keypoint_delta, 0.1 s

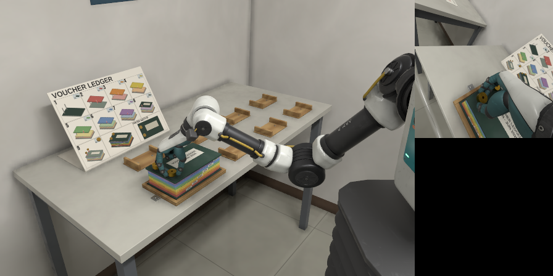R -119 559 882, 0 100 -1, -98 0 18, 20, tips 14 29 124, 24 64 125, 6 64 125, -9 40 58, -21 40 53. Base. Camera 651, -1 45 89, 100 2 0

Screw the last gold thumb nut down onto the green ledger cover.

R498500498483500495521500511t503516496i499494498m499492497r499501499l500501498 B500500500
